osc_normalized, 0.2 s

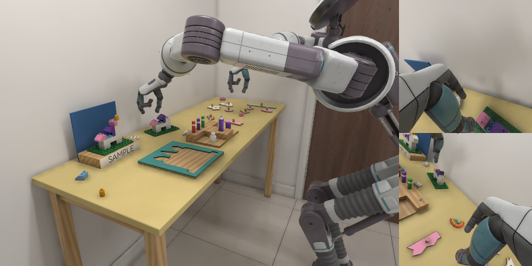R 637 -210 177, 0 1 -100, 94 33 0, 27, tips 21 25 154, 22 90 155, 9 55 93. L 913 225 129, 13 -12 -99, -68 -73 0, 29, tips 21 -24 153, 22 -92 154, 9 -54 93. Base. Camera 91 1189 461, 46 -82 -34, -87 -49 -1

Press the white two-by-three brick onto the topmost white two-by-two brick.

[0.000, 0.000, 0.000, 0.000, 0.000, 0.000, 0.55, 0.000, 0.000, 0.000, 0.000, 0.000, 0.000, 0.000, 0.000, 0.000, 0.012, 0.106, -0.011, -0.036, -0.052, 0.364, 0.52, 0.000, 0.000, 0.000, 0.000, 0.000, 0.000, 0.000, 0.000, 0.000, 0.000, 0.000, 0.000]
